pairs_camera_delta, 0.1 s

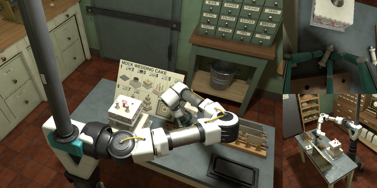R 271 176 1352, 44 53 73, 59 45 -68, 17, tips 0 -27 199, 8 5 199, -7 4 200. Base. Camera 1098, -3 -71 -70

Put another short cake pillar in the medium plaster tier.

position x=+0 y=+0 z=+0 rotation rx=+0.1 ry=+0.0 rz=+0.0 grip=-3 thumb thumb_x=+0 thumb_y=+2 thumb_z=+1 index index_x=-2 index_y=-1 index_z=+0 middle middle_x=+3 middle_y=-1 middle_z=+0
